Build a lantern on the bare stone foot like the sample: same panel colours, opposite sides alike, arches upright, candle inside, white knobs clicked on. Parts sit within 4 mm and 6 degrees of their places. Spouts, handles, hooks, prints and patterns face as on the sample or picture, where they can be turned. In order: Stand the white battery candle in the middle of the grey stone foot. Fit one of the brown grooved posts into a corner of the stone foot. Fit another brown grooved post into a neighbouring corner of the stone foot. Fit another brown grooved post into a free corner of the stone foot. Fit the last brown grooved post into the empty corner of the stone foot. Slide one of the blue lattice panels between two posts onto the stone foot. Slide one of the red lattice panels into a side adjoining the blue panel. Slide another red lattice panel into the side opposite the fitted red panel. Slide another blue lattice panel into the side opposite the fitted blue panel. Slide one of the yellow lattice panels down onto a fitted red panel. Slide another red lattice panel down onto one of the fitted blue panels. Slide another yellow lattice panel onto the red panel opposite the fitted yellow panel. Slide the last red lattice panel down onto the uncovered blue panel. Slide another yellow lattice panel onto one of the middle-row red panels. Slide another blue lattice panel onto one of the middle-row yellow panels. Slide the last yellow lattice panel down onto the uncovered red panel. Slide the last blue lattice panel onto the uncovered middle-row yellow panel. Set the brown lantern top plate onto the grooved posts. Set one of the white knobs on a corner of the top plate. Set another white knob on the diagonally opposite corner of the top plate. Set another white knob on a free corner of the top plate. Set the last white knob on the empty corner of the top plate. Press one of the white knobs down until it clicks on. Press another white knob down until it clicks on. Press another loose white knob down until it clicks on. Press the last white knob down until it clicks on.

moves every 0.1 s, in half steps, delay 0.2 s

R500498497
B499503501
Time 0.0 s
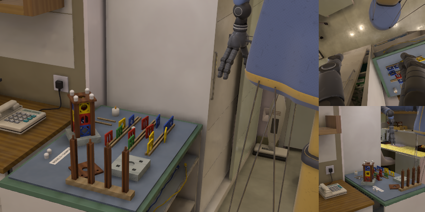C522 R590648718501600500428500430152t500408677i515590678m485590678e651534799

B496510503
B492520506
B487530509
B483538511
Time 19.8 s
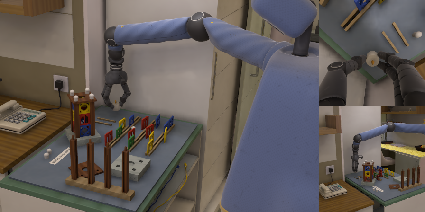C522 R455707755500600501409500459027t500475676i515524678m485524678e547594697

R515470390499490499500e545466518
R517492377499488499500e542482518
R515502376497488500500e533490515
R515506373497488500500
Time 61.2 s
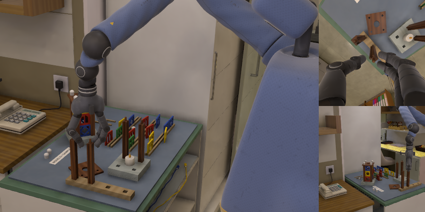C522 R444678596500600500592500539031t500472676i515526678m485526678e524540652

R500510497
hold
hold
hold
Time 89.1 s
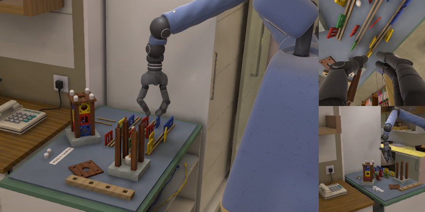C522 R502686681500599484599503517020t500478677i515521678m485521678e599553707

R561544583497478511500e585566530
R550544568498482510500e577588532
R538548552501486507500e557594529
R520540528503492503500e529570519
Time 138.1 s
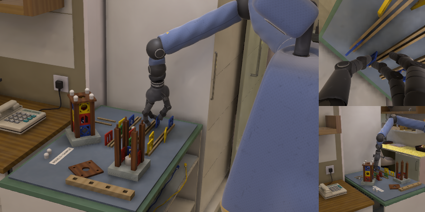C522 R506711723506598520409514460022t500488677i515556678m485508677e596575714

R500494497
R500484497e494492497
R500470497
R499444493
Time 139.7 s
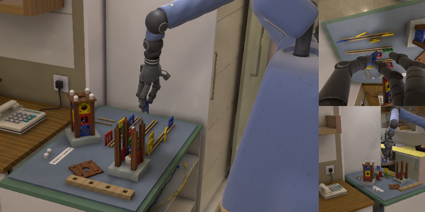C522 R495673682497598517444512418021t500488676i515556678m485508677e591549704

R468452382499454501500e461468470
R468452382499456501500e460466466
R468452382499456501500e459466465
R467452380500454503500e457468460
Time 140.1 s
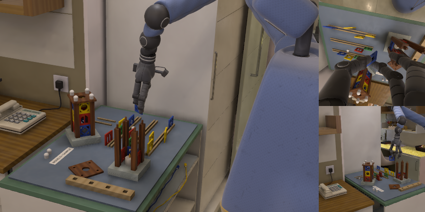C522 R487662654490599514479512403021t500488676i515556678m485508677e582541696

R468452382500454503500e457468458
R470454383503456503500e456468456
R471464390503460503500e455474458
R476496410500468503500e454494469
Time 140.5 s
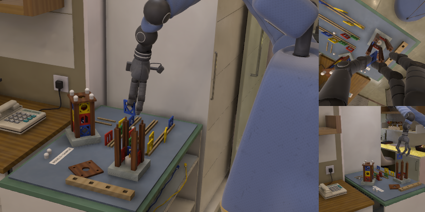C522 R481653632485598511508512401021t500488676i515556678m485508677e572532686

R484528439500476503500
R491538467
R498530489499496501500
R502514496
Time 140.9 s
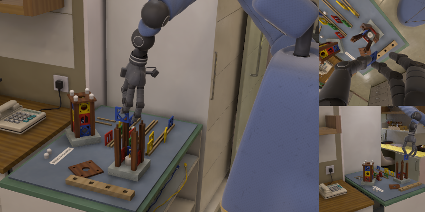C522 R475653612481598509532515407021t500488676i515556678m485508677e562528678

R502504496
hold
hold
hold
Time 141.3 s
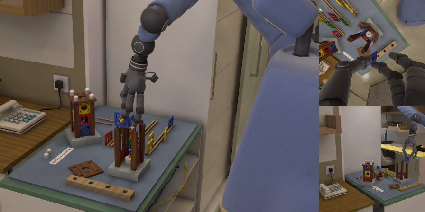C522 R475657612480598508533514407021t500488676i515556678m485508677e559531679

hold
R500486500
R496476504500504500500
R484478521499514499500
R470488539497524497500e501506504
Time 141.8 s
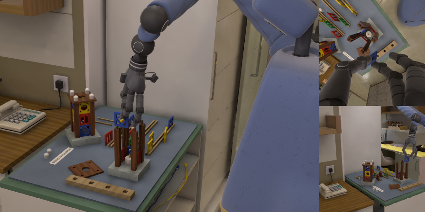C522 R475657612481598508533514407021t500488676i515556678m485508677e560531679

R457496557497532497500e496512507
R453498564499536499500e491516508
R459500558499534499500e491518508
R467504544499526499500e490518507
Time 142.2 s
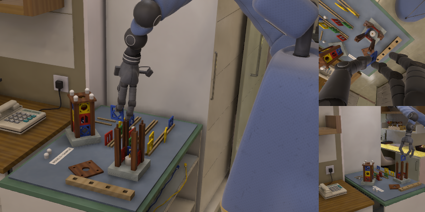C522 R470653618483598509521512403021t500488676i515556678m485508677e560531679

R481516523500514500500e487520507
R493532507501506501500e486524508
R500542497e484528509
R502544496e484528509
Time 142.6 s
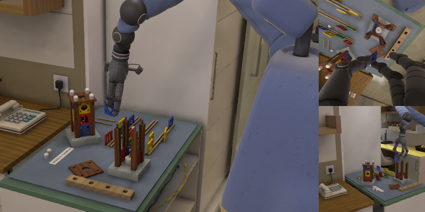C522 R462655631487599510499510400021t500488676i515556678m485508677e558535680

R500540497
R500538497
R503526500
R504512504
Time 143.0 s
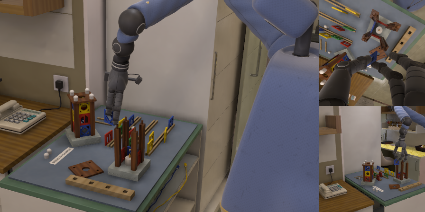C522 R462664631486598511498511401021t500488676i515556678m485508677e554540682

R505500506
R504498504
hold
R500498500
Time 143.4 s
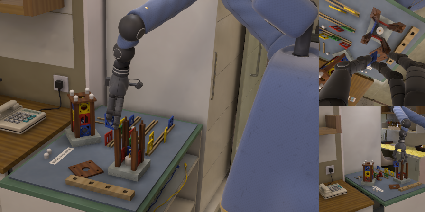C522 R462669632486598511498511401022t500488676i515556678m485508677e554542683

hold
hold
R499496490
R496492484
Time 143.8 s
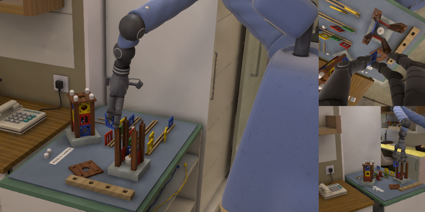C522 R462669633486598511498510401022t500488676i515557678m485508677e554542684

R498476486
R499458493e510478493
R500442494e517470492
R502438496e520472492
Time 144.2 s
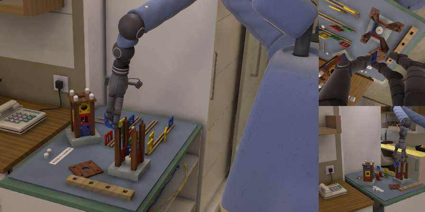C522 R462667631486598511498511401022t500488676i515557678m485508677e554541682

R502450496e516478493
R500464497
R499480499
hold
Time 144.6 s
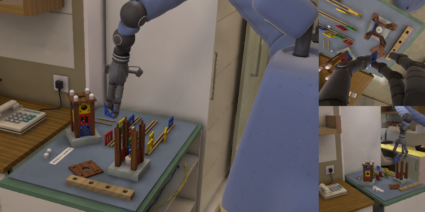C522 R462655631486598511498510401022t500488676i515557678m485508677e558535680

hold
hold
hold
R503490492
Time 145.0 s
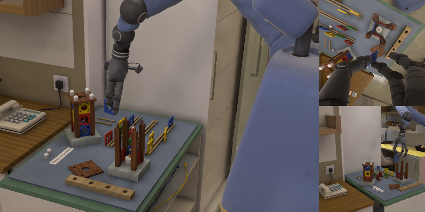C522 R462653631486598511498510401022t500488676i515557678m485508677e558533680

R507484487500496500500
R518490472501486501500
R530500458503478500500
R540506443504470502500
R543510435504466502500e506494500
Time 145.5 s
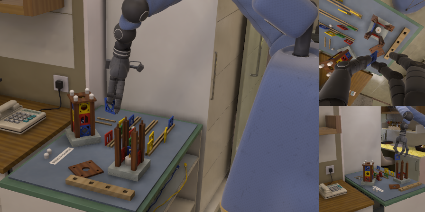C522 R464652628485598510503511401022t500488676i515557678m485508677e560532680

R543510438501468501500e503494497
R534508449501474501500
R522512468501482501500
R509514483500492500500
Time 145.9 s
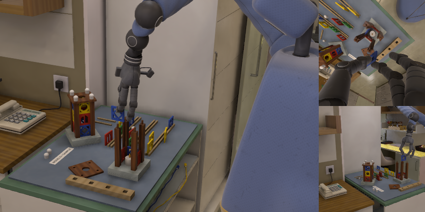C522 R472654616482598509525514404022t500488676i515557678m485508677e560530679

R502510493
hold
hold
hold
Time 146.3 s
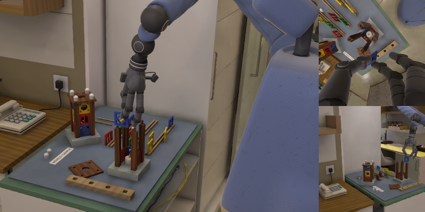C522 R475656612480598508533514407022t500488676i515557678m485508677e559531679

hold
hold
R503496503499498496500
R505494511499496493500
R508492523496494490500
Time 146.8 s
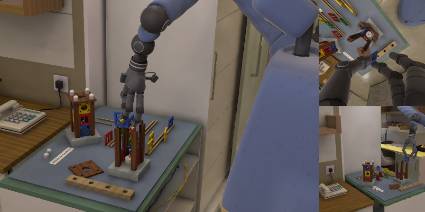C522 R475657612481598508533514407022t500488676i515557678m485508677e559531679

R510494529493492487500
R509506524496496490500
R507520513
R503524503e494514505
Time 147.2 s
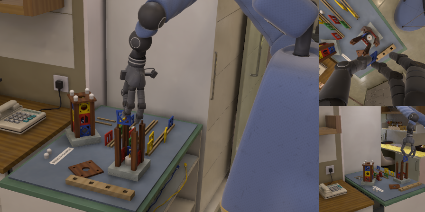C522 R477656617487599504538509408022t500488676i515557678m485508677e563532682

R501520499e496510504
R502514496
R503510497
R501506499501500501500
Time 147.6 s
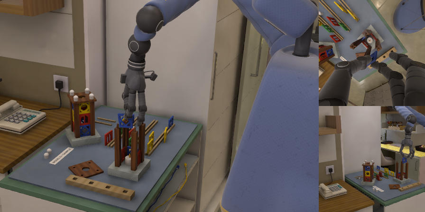C522 R478661619489599504538508408022t500488676i515557678m485508677e562535683

R501504499503500506500
R506508495504500513500
R512510492506498519500
R510506493505498514500
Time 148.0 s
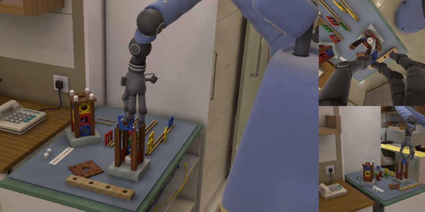C522 R478663619488599505538509408022t500488676i515557678m485508677e562536684

R503500494503500506500
hold
hold
R501502499501496501500
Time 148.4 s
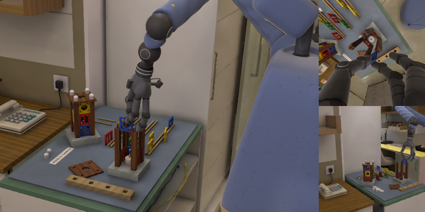C522 R479664618478597508537515408022t500488676i515557678m485508677e563536685

R503508497501494501500
R503514497
R500520497
R500534497500502500500e488522508
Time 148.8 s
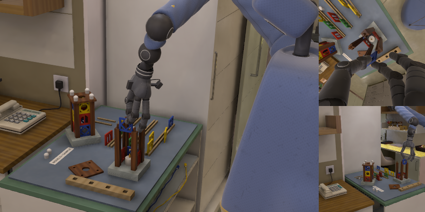C522 R479665619478597508539516409022t500488676i515557678m485508677e563537686

R500546497497506500500e483530508
R501558499499506499500
R500564500499506499500
R500568497
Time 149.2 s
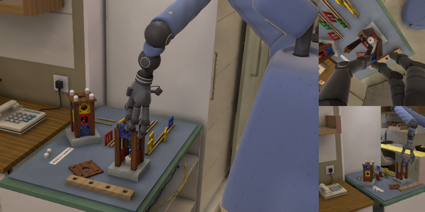C522 R479673619478597507538515409022t500488676i515557678m485508677e560541686

R500568497e474550511
R501564499e477546508
R501554499e483544511
R502538496e488532508
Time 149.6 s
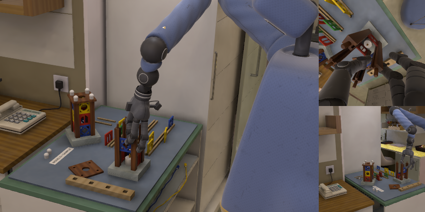C522 R479686619479598507535514407022t500488676i515557678m485508677e553551688

R502524496
R502510496
hold
hold
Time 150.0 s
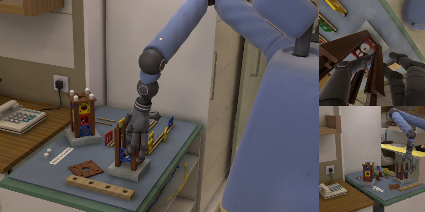C522 R479697619479598507535514408022t500488676i515557678m485508677e550557689

Rt500497500m500512501
Rt500495500m500511500
Rt500494500
Rt500497500m500509501
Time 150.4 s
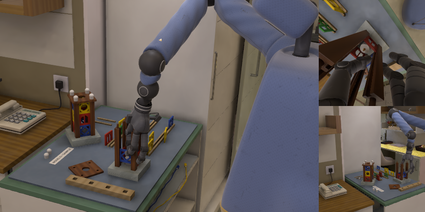C522 R479698619479598507535514408025t500487676i515557678m485512677e549558689

Rt500501500m500504501
Rt500503500m500502501
hold
Rm500499500
hold
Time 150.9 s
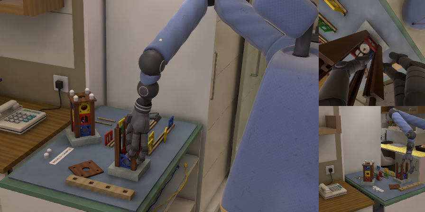C522 R479698619479598507535514408032t500485676i515557678m485522678e549558689

hold
R501494499
R500488500
R500480500
R500470497
R502448496
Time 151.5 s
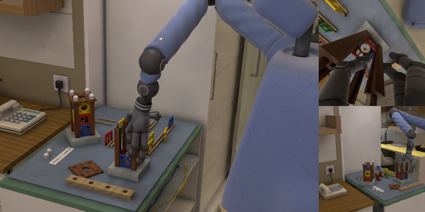C522 R479697619479598507535514408031t500486676i515557678m485521678e550557689

R502426496e530454497
R500408497e538442494
R500400497e543440493
R501398499500502500500e545444493
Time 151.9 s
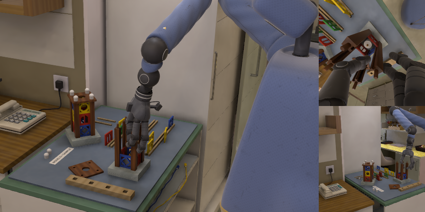C522 R479684619479597507535514408031t500486676i515557678m485521678e554550688

R503404506499510499500e547448494
R512432533496534496500e545468501
R519462561495562494500
R526486586493582493500
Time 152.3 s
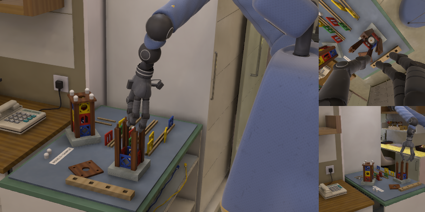C522 R480663621479598508529514405031t500486676i515557678m485521678e564537686

R528498594495594491500e529514525
R531508597499598493500e522514520
R531518594503596494500e515500508
R528540589506592497500e506498500
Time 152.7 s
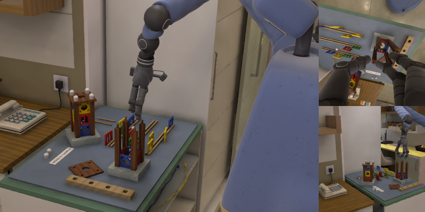C522 R486661640491599512469509405031t500486676i515557678m485521678e573537690

R526558583509586497500e491520508
R522580567507568499500e480548519
R517594550507550499500e472564526
R512600533507534502500e470566523
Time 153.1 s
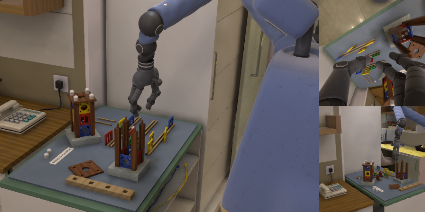C522 R492671659503598517418513445031t500486676i515557678m485521678e574539692

R508600520506522500500e465568519
R505592509504514502500e467564515
R503580503e478570521
R500554500501502501500e488558519
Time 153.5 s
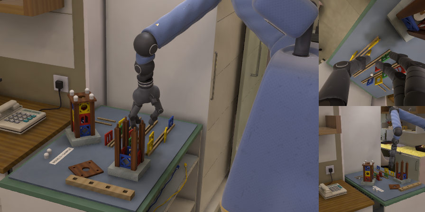C522 R495690666508598519408515465031t500486676i515557678m485521678e568552697

R501534499
R500514497
hold
hold
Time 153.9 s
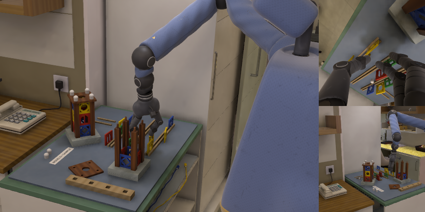C522 R495704667509598520406515468031t500486676i515557678m485521678e564562699

hold
hold
R505500490
R508500479
R512502466500498500500
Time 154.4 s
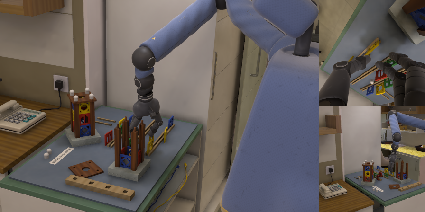C522 R495704667508598520406514468031t500486676i515557678m485521678e564563699

R514506462500496500500
R511518471
R506526483
R500524494
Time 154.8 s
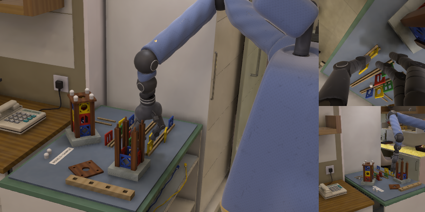C522 R497706660508598520407514466031t500486676i515557678m485521678e563564699

R496518498e492512500
R496508498
hold
hold
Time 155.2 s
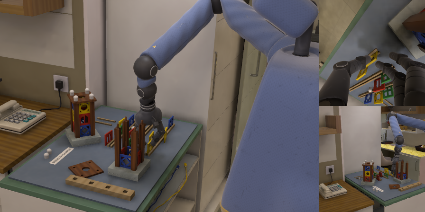C522 R497711660508598520407515466031t500486676i515557678m485521678e560567699

hold
hold
R500498497t500502500m500488499
hold
Rm500489499
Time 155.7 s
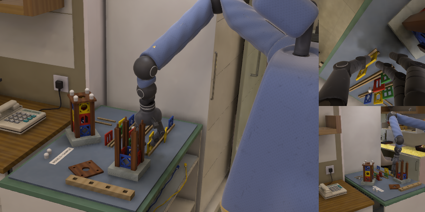C522 R497711659508598520407514466031t500486676i515557678m485521678e560567699

hold
Rt500501501
Rm500497499
Rt500502501m500496499
